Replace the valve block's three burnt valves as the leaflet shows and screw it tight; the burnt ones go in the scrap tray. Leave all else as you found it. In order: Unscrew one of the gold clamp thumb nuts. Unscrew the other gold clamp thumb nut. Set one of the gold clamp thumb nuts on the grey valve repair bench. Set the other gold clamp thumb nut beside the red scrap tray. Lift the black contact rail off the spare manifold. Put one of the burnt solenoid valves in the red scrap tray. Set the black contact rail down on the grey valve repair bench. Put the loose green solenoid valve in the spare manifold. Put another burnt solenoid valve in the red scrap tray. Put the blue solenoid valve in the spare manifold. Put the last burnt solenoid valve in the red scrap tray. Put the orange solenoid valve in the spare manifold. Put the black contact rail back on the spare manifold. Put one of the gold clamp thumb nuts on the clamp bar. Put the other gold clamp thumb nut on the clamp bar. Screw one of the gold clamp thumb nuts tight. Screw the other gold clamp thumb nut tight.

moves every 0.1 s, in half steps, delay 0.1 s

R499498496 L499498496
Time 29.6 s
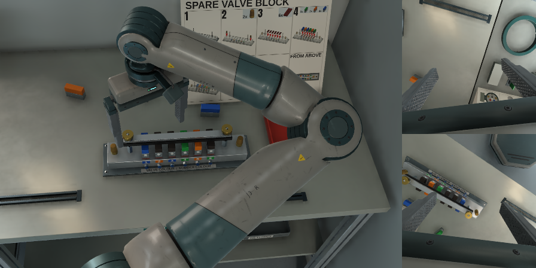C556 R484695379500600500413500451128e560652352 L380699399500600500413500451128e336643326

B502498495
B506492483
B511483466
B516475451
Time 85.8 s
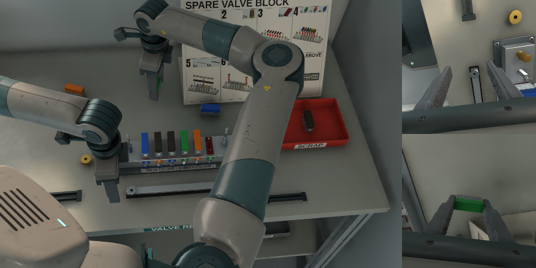C556 R484744447500600501516499599053e550662393 L459743371501600500489500599069e375678386

R614416369497474500500 L400448459
R614434369497474500500e631476404 L434466472
R614456369496474498500e623490401 L466482484
R603492381496478498500e605506408
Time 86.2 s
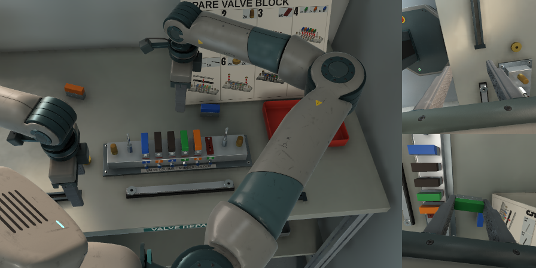C556 R502730426499600501503499600053e574656379 L441734364501600501489500599069e359673383

R588530399497480497500e586524422
R561560427499486498500
R535574455
R516572476
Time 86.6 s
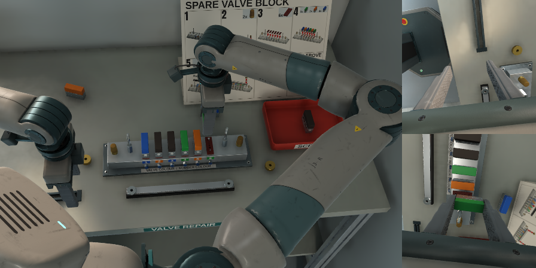C556 R517732410500600501491499600053e589658365 L440733364500600500489500599069e357672382

R504556489
R500536494
hold
hold
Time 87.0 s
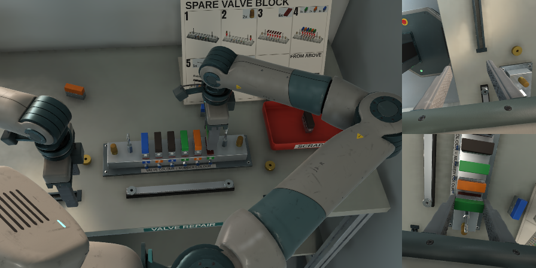C556 R519743407500600500490500599053e591663364 L440734364500600500489500599069e357672382

hold
hold
R497498500
R497500500498500501500
R497502500
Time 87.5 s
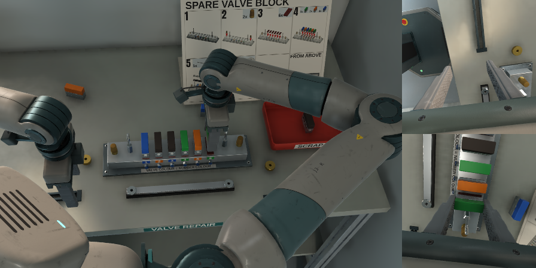C556 R519744407500600500490500599053e592664364 L440734364500600500489500599069e358672382

R499506498
R497510497
R499514496
R497514497
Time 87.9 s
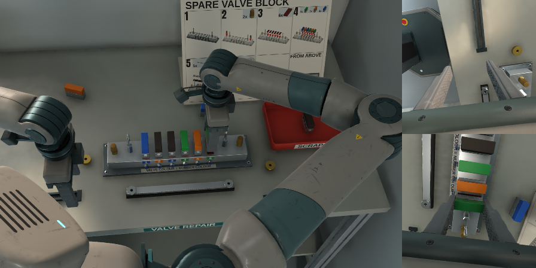C556 R519745407499600500490500599053e592664364 L440734364500600500489500599069e358672382

R499512498
R499508498
hold
hold
